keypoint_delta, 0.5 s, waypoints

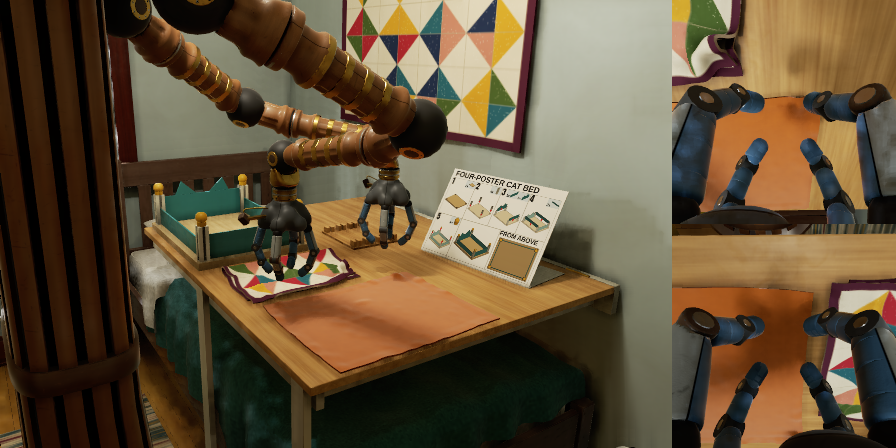R -119 525 1359, 0 100 0, 23 0 97, 65, tips 0 -43 179, 42 0 179, 0 42 179, -42 0 179. L 157 524 1610, 1 100 1, 22 -1 97, 65, tips 0 42 179, 42 0 179, 0 -42 179, -42 0 179. Base. Camera 645, 0 29 96, 100 -2 0

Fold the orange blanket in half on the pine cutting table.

R543461467502499503500500494t500500500i500500500m500500500r500500500 L472461496497501494499499503t500500500i500500500m500500500r500500500 B500500500
